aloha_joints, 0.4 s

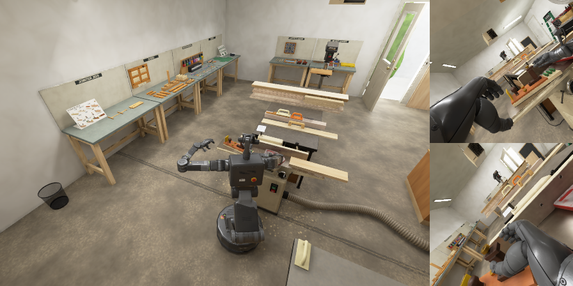R joints 62 36 -82 119 153 91 -4, 558 -106 958, 89 46 -6, 46 -89 0, 57, tips 15 11 124, 21 83 125, 4 83 125, -13 83 122, -28 86 109. L joints 52 92 -49 116 -28 25 115, 460 285 1010, 42 -46 -78, -53 57 -62, 57, tips 15 -11 125, 21 -83 125, 4 -83 126, -12 -84 122, -27 -85 109. Torso joints 231. Base. Camera -1223 326 2289, 80 -4 -59, -5 -100 -1
[0.900, 1.606, -0.850, 2.026, -0.490, 0.436, 2.003, 0.60, 0.015, -0.011, 0.125, 0.021, -0.083, 0.125, 0.004, -0.083, 0.126, -0.012, -0.084, 0.122, -0.027, -0.085, 0.109, 1.074, 0.625, -1.433, 2.075, 2.663, 1.581, -0.070, 0.60, 0.015, 0.011, 0.124, 0.021, 0.083, 0.125, 0.004, 0.083, 0.125, -0.013, 0.083, 0.122, -0.028, 0.086, 0.109, 0.231, 0.000, 0.000, 0.000]

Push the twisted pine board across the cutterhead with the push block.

[0.901, 1.606, -0.849, 2.027, -0.492, 0.436, 2.006, 0.60, 0.015, -0.010, 0.125, 0.022, -0.083, 0.125, 0.004, -0.083, 0.126, -0.012, -0.084, 0.122, -0.027, -0.085, 0.109, 1.093, 0.513, -1.453, 1.854, 2.658, 1.489, -0.012, 0.55, 0.015, 0.015, 0.124, 0.021, 0.080, 0.125, 0.004, 0.080, 0.125, -0.013, 0.080, 0.122, -0.028, 0.083, 0.109, 0.231, 0.000, 0.000, 0.000]
